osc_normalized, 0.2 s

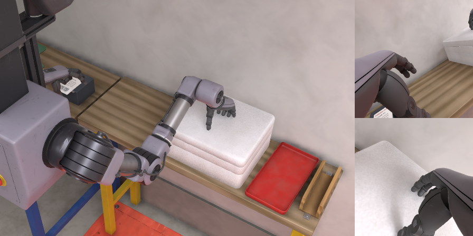R 661 -251 167, -3 1 -100, 100 1 -3, 79, tips 14 0 124, 25 94 126, 5 93 124, -15 94 122, -37 90 109. L 481 240 193, 34 -33 -88, -88 21 -42, 82, tips 15 2 124, 25 -95 126, 5 -95 125, -11 -40 66, -27 -38 59. Base. Camera -519 -776 1376, 63 36 -69, 53 -85 3

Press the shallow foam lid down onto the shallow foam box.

[-0.005, 0.000, 0.000, 0.000, 0.000, 0.000, -0.67, 0.000, 0.000, 0.000, 0.000, 0.000, 0.000, 0.000, 0.000, 0.000, 0.000, 0.000, 0.000, 0.000, 0.000, 0.000, 0.000, 0.000, 0.000, 0.000, 0.000, 0.000, -0.70, 0.000, 0.000, 0.000, 0.000, 0.000, 0.000, 0.000, 0.000, 0.000, 0.000, 0.000, 0.000, 0.000, 0.000, 0.000, 0.000, 0.000, 0.000]
